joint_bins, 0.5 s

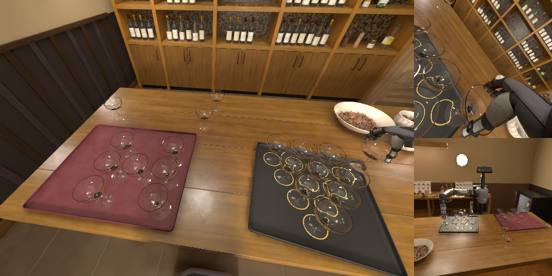R joints 126 73 55 61 -68 -59 -21, 537 -505 1094, 0 0 -100, 100 6 0, 81, tips 9 -6 104, 19 88 103, 3 89 102, -12 87 102. Torso joints 825. Base. Camera 131 7 1499, 68 9 -72, 13 -99 0

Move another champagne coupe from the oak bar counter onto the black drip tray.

128 127 127 127 130 127 126 214 128 128 128 128 128 128 128 128 128 128 128 128 128 128 128 128
